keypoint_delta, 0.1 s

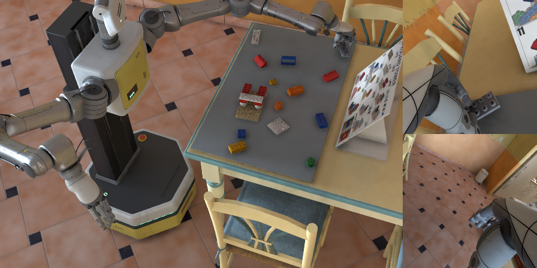R -406 1323 793, 0 100 0, 64 0 -77, 104, tips 9 -10 133, 25 112 135, 7 113 135, -11 113 131. L 519 1558 1709, 4 100 0, -100 4 -7, 5, tips 17 -36 122, 19 -66 124, 7 -48 71, -11 -45 63. Base. Camera 1608, -6 78 63, 100 7 0

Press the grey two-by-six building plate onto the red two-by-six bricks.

R500500500 L500481500505499500495500499t500495498i501505498m500500500r500500500 B500500500
